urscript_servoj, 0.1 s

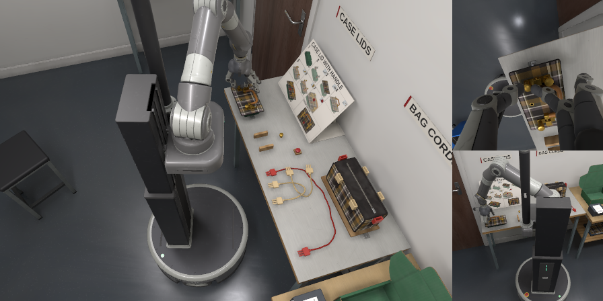R joints -81 52 -12 97 8 37 51, 235 535 900, 0 0 -100, 100 -5 0, 12, tips 0 -18 176, 30 103 173, 0 16 178, -30 95 176. Torso joints 900. Base. Camera 189 -691 2164, -1 54 -84, 100 1 -1
servoj([-1.4086, 0.9162, -0.2028, 1.7008, 0.1435, 0.6495, 0.8980])
rq_move(236)
set_thumb([0.000, -0.018, 0.176])
set_index([0.030, 0.103, 0.173])
set_middle([0.000, 0.016, 0.178])
set_ring([-0.030, 0.095, 0.176])
set_torso([0.900])
set_base([0.000, 0.000, 0.0000])

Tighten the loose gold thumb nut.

servoj([-1.5031, 0.9359, -0.3210, 1.7008, 0.2941, 0.6773, 1.2517])
rq_move(254)
set_thumb([0.000, -0.014, 0.174])
set_index([0.030, 0.112, 0.167])
set_middle([0.000, 0.009, 0.176])
set_ring([-0.030, 0.101, 0.173])
set_base([0.000, 0.000, 0.0003])
